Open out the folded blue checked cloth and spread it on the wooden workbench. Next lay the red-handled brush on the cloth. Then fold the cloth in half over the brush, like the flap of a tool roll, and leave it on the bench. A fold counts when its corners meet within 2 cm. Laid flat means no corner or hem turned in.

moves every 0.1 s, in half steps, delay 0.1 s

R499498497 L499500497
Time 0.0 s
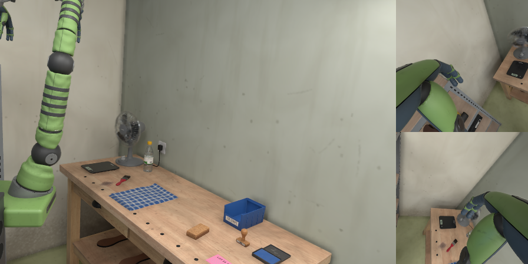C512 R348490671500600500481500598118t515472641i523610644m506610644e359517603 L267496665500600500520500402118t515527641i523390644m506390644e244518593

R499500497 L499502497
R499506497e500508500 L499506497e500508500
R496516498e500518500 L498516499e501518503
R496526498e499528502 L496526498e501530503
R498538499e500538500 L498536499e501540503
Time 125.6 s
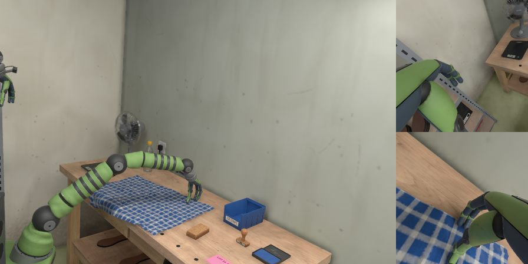C512 R511695699496600495563506577058t515505646i524579645m507577644e413633640 L267575665500600500520500402118t515527641i523390644m506390644e244597593

R432438544i500498499m499499500
R401466566i499497499
R386488574
R379500580
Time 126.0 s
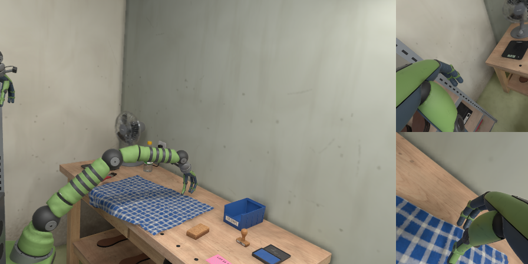C512 R498688708496600495564506577056t515505646i523577644m506577644e405625641 L267575665500600500520500402118t515527641i523390644m506390644e244597593

R377506581
R377506581
R377506581
R378506579
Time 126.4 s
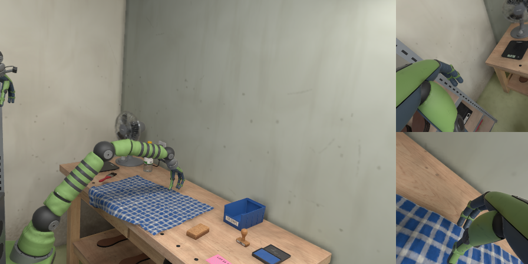C512 R478689722496600495564507577056t515505646i523576644m506577644e395618642 L267575665500600500520500402118t515527641i523390644m506390644e244597593

R378506579
R379506580
R383508577
R401516566
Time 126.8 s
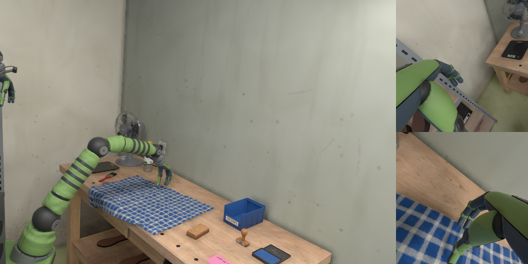C512 R459691735496600495564506577056t515505646i523576644m506577644e388615644 L267575665500600500520500402118t515527641i523390644m506390644e244597593

R426528548
R456536526
R479536513
R505526509500502500500
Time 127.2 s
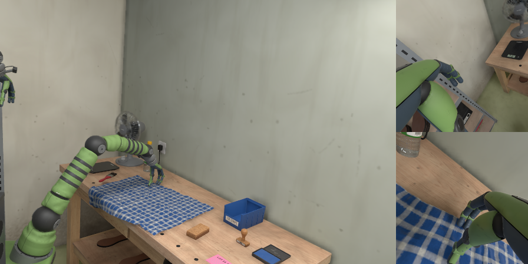C512 R449696742496600495564507577056t515505646i523576644m506577644e385615647 L267575665500600500520500402118t515527641i523390644m506390644e244597593

R525512513500504500500
R539504520500508500500
R547502523499510502500
R549502524500510500500m501502500
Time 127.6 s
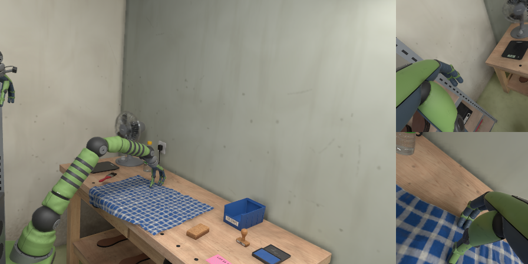C512 R454698745496600495566507575054t515505646i523574643m506575643e387619652 L267575665500600500520500402118t515527641i523390644m506390644e244597593

R549502524500510500500i501503501
R549502524500510500500
R549502524500510500500i501504501
R549502524500510500500m500502501
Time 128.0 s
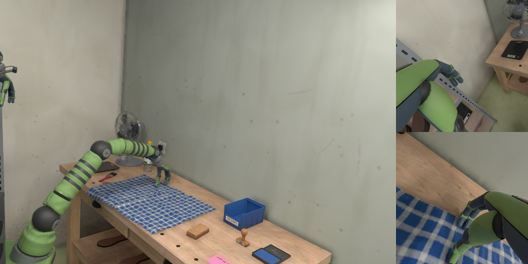C512 R463698749495600496570506571055t515505646i523574643m507576643e390625658 L267575665500600500520500402118t515527641i523390644m506390644e244597593

R547502523500510500500i500504501
R537502516i500504501
hold
Ri500504501m499501501
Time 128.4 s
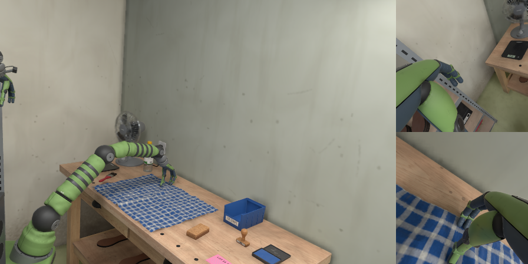C512 R469698752495600496573506568056t515505646i523576644m507577644e393631663 L267575665500600500520500402118t515527641i523390644m506390644e244597593

R501502498497500501500i500504500
Ri500504500m499501500
hold
Rm500501500
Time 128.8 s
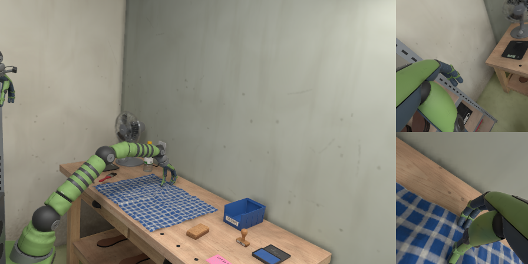C512 R469698752495600496573507568057t515505646i523577643m506577644e393632664 L267575665500600500520500402118t515527641i523390644m506390644e244597593

Ri500503501
R499490497
R499458497
R485430494i500502501
R454414486i500498500m500499500
R417426474i500497499
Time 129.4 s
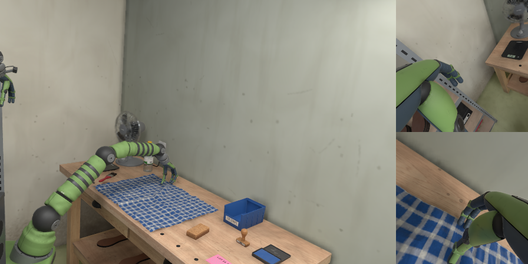C512 R468691752495600495573507568058t515505646i523580645m506578644e392630662 L267575665500600499520500402118t515527641i523390644m506390644e244597593

R386454465
R369478460
R361492458
R359496457
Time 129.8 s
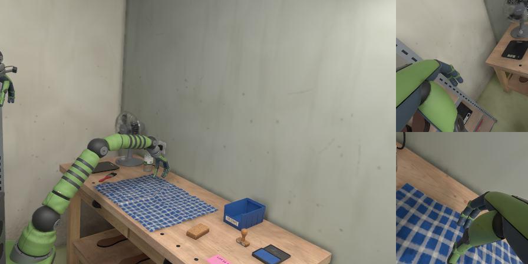C512 R451684747495600495573507568057t515505646i523577644m506577644e381615651 L267575665500600499520500402118t515527641i523390644m506390644e244597593

R358498459
R358498459
R358498459
R359498457
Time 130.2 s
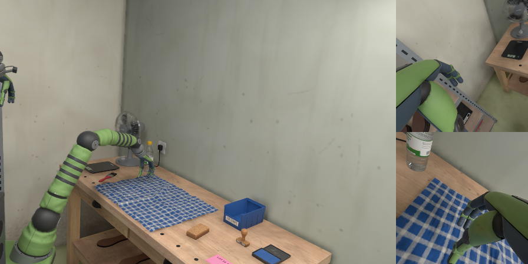C512 R428684741495600496573507568056t515505646i523577644m506577644e376606637 L267575665500600499520499402118t515527641i523390644m506390644e244597593

R359498457
R358498459
R358500459
R358504459
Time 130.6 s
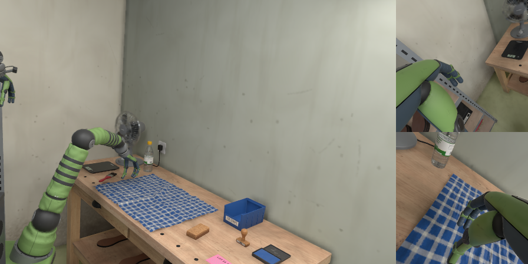C512 R405684735495600496573507568056t515505646i523577644m506577644e376603625 L267575665500600499520499402118t515527641i523390644m506390644e244597593

R361512458
R365518460
R378522464
R401520472
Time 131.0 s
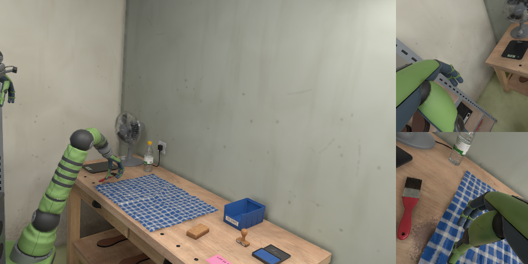C512 R382687728495600495573507568056t515505646i523577644m506577644e377602620 L267575665500600499520500402118t515527641i523390644m506390644e244597593

R438512481
hold
R491500496
hold
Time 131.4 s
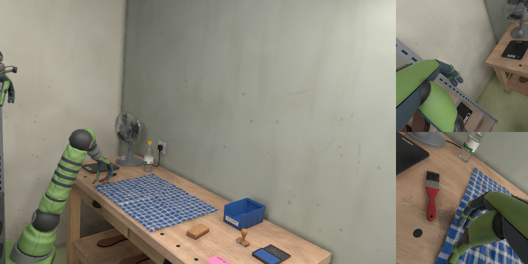C512 R372689726495600495573507568056t515505646i523577644m506577644e376602620 L267575665500600499520500402118t515527641i523390644m506390644e244597593

hold
R501522498
R502542501
R504554502
R503546503
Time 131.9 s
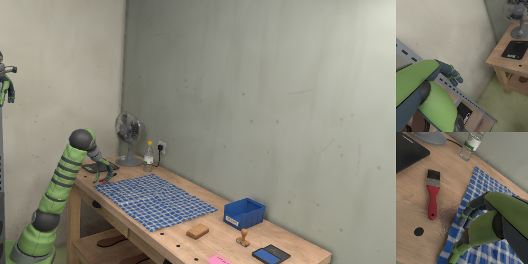C512 R372693726495600495573507568056t515505646i523577644m506577644e375602622 L267575665500600500520500402118t515527641i523390644m506390644e244597593

R496528509
R486512516
R480502522
R477502523
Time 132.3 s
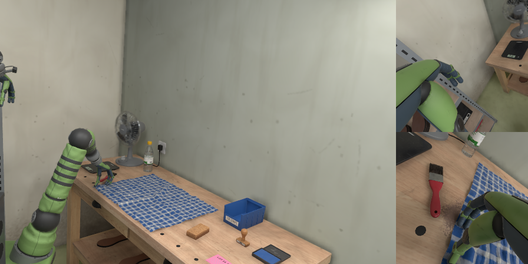C512 R372698728495600495573507568056t515505646i523576643m506576643e373602626 L267575665500600500520500402118t515527641i523390644m506390644e244597593

R484502517
R490502509i500501501m501501500
hold
Ri501501501
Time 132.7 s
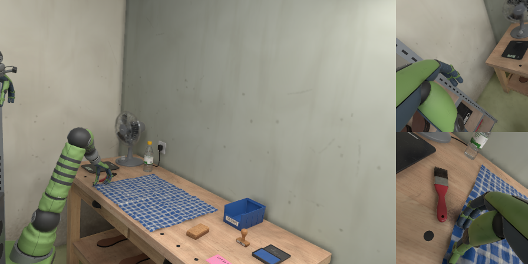C512 R370698731495600496573507568056t515505646i523576643m506576643e372602628 L267575665500600500520500402118t515527641i523390644m506390644e244597593

Rm500501501
Ri501502501
R498488499500508500500
R498466499500522500500
R500450509500536500500
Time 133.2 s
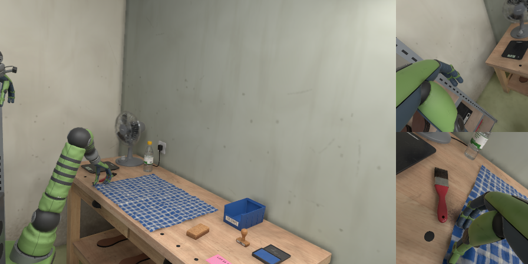C512 R369697731495600496575507566057t515505646i523577644m506577644e371602628 L267575665500600500520500402118t515527641i523390644m506390644e244597593

R503446523500546500500m500499500
R506462542500550500500i500499500
R511480559499550497500
R514492572499550497500
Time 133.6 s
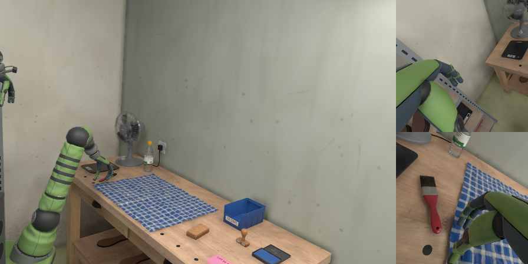C512 R370690735494600497589507545056t515505646i523577644m506576644e366603635 L267575665500600500520500402118t515527641i523390644m506390644e244597593

R514498578501550498500
R514500578501550498500i500500499
R515500579501550498500
R515500579501548498500
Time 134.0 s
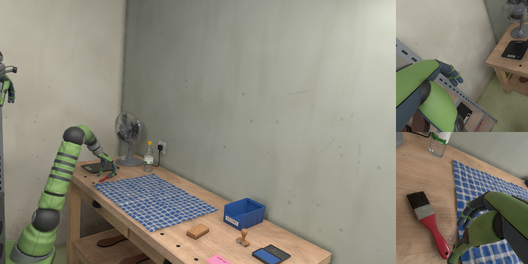C512 R373690748494600499598506518056t515505646i523576644m506576644e356608652 L267575665500600500520500402118t515527641i523390644m506390644e244597593

R515500581501550498500
R514500578501550498500
R515500581501550498500
R514500576501546498500
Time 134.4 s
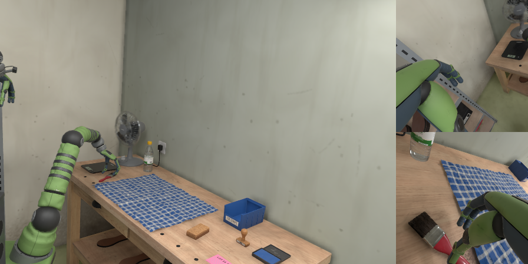C512 R375690762495600500599505490056t515505646i523576643m506576644e349620670 L267575665500600500520500402118t515527641i523390644m506390644e244597593

R512500571501544498500
R510500561501538498500
R506500542501528498500
hold
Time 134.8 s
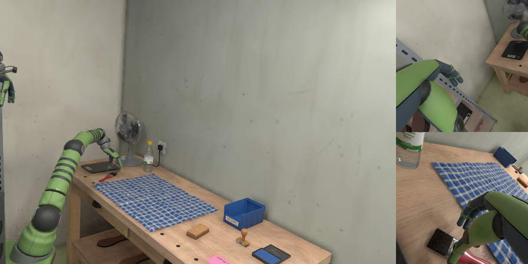C512 R378690773496600501594504466056t515505646i523576643m506576644e347639686 L267575665500600500520500402118t515527641i523390644m506390644e244597593

hold
R500496500
hold
hold
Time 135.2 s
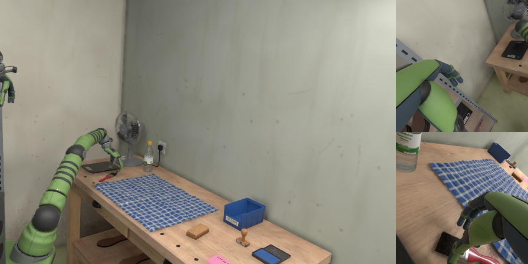C512 R378690775496600501592504462056t515505646i523576643m506576644e347642688 L267575665500600500520500402118t515527641i523390644m506390644e244597593

R499498497
R495502491502496501500
R489512480502492501500
R485522474500490500500
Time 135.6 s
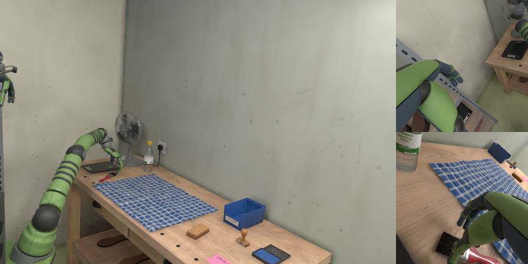C512 R378691775496600502593504463056t515505646i523576643m506576644e346639686 L267575665500600499520500402118t515527641i523390644m506390644e244597593

R488530477500492500500
R495532487
R498530495
R499524497
